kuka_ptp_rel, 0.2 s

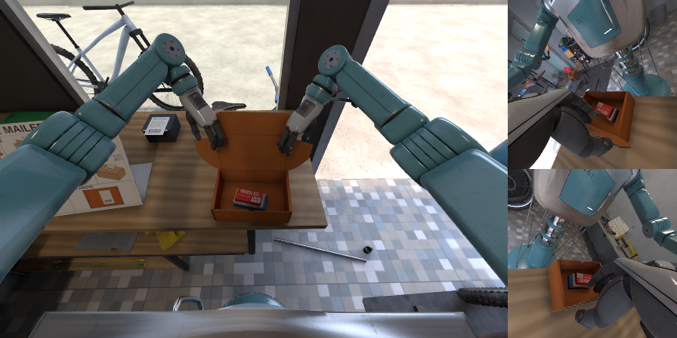R joints 77 15 -55 49 94 -103 -95, 527 -120 196, 2 1 -100, -61 79 0, 47, tips 15 16 124, 21 78 125, 4 77 125. L joints 78 14 -52 48 89 -107 -96, 534 137 213, 4 3 -100, 63 78 5, 45, tips 22 -17 124, 21 -78 126, 4 -77 125. Torso joints 346. Base. Head 0 52. Camera 128 1 595, 62 0 -79, 0 -100 0

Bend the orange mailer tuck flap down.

R: PTP_REL {A1 -0.06, A2 0.12, A3 0.03, A4 0.28, A5 0.03, A6 0.00, A7 0.13}
R: GRIP(47.0)
L: PTP_REL {A1 0.57, A2 0.04, A3 0.30, A4 0.50, A5 0.24, A6 -0.63, A7 0.84}
L: GRIP(23.5)
L: SET_thumb({thumb_x -2.7, thumb_y -0.2, thumb_z 0.0})
